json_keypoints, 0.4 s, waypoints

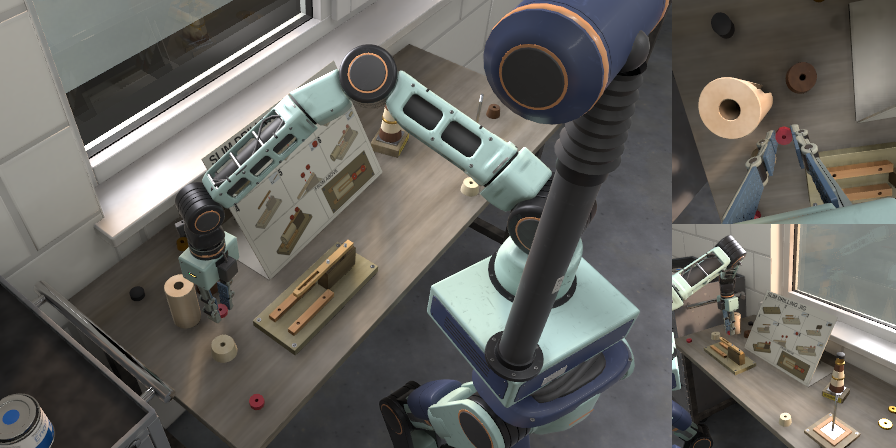R 366 460 48, 1 0 -100, 46 -89 0, 26. Base. Camera -426 661 1135, 59 -35 -73, -51 -86 0
{"arm": {"points": [365.0, 459.6, 167.7, 355.7, 480.0, 47.7, 376.8, 439.5, 47.8]}, "base": [0.0, 0.0, 0.000]}

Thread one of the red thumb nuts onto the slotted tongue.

{"arm": {"points": [354.3, 382.4, 219.8, 344.2, 397.0, 99.8, 365.6, 367.9, 99.8]}}
